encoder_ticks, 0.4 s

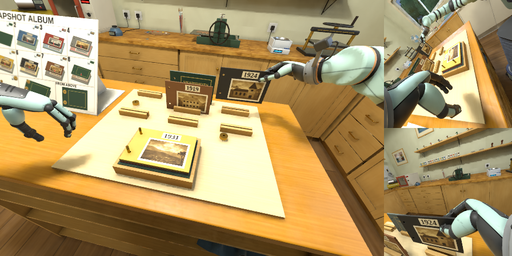R joints 71 90 -34 94 -94 48 -126, 663 -317 156, 31 77 -55, 93 -38 -1, 0, tips 12 32 104, 21 42 105, 4 43 105. L joints 85 81 -38 101 147 -95 -1, 526 222 102, 0 0 -100, -26 97 0, 36, tips 13 -15 104, 20 -63 105, 6 -64 105. Torso joints 111. Base. Head -10 23. Camera 254 -17 336, 73 -16 -66, -17 -98 6
2861,3075,1659,3117,977,2596,616,0,12,32,104,21,42,105,4,43,105,3015,2966,1614,3202,3715,967,2037,36,13,-15,104,20,-63,105,6,-64,105,111,0,0,2048,1933,2311

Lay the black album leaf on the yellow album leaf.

2996,3039,1663,3041,1012,2764,644,0,17,61,89,15,26,98,4,30,97,3014,2966,1614,3202,3715,967,2036,36,13,-15,104,20,-64,105,6,-63,105,111,0,0,2048,1934,2311
